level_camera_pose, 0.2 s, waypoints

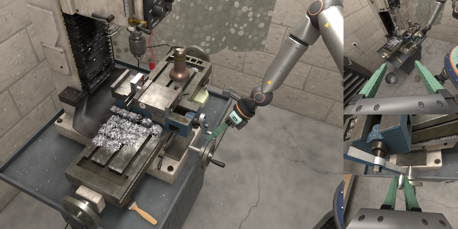R 140 853 696, -62 78 -8, 40 41 82, 17. L 209 453 134, -38 54 75, 92 21 32, 80. Camera 1755, 0 73 68, 100 -1 0
R535713424438578492540541582017 L552613284462554575592521532080

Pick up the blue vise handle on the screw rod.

R538708431437577491539541582000 L553613284462555575592521532080
